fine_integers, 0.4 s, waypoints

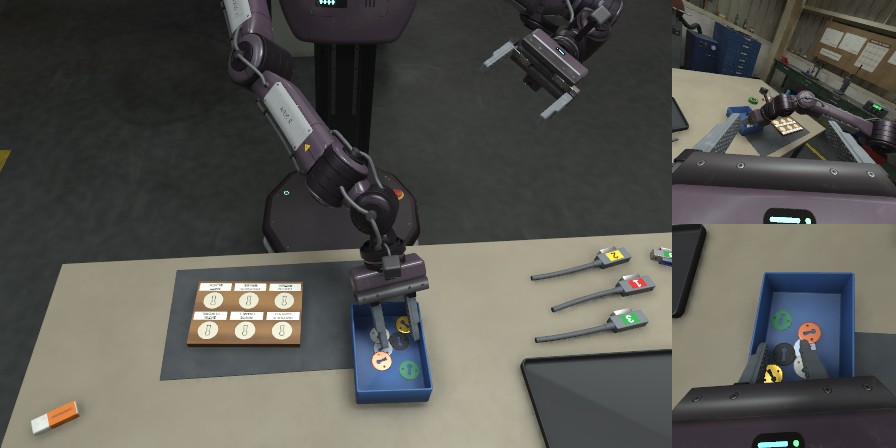R 751 87 789, 56 21 -80, 24 -97 -8, 40. L 456 266 1043, 70 -71 -7, -66 -68 32, 110. Camera 1166 -14 1529, -66 0 -75, -1 100 1
75090,8657,78859,-28227,-3078,-9224,3999,45580,26627,104296,18332,-4332,14867,11000

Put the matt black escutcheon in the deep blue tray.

74551,8032,84838,-28392,-3171,-9139,7461,45564,26608,104317,18332,-4348,14880,11000
